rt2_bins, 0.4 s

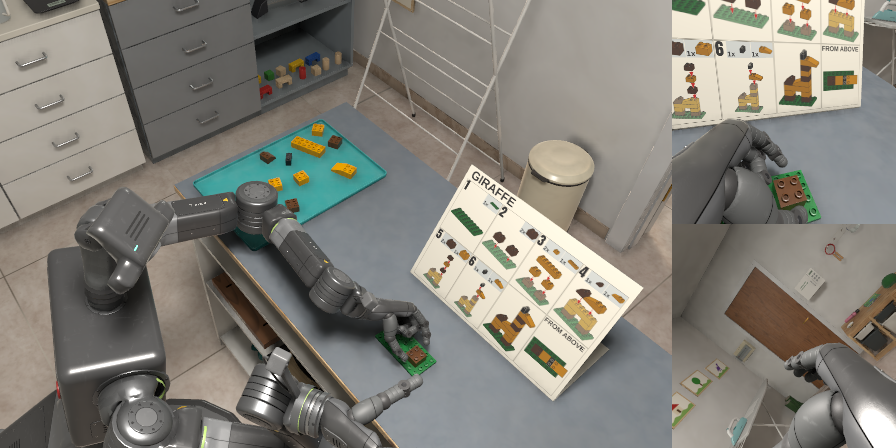R 451 -447 424, 99 -11 6, -12 -99 10, 96, tips 15 -12 123, 21 106 124, 4 106 125, -13 107 122, -28 104 102. L 609 -156 46, 20 -66 -72, -96 -28 -1, 29, tips 15 -17 124, 15 -77 125, 6 -43 73, -10 -41 65, -21 -39 58. Base. Camera 220 -716 1174, 24 62 -75, 94 -35 0

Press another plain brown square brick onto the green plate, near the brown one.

0 128 129 128 128 128 128 0 128 128 128 128 128 128 128 128 128 128 128 128 128 128 128 102 191 143 135 130 92 180 128 128 128 128 128 128 128 128 128 128 128 128 128 128 129 128 128 128
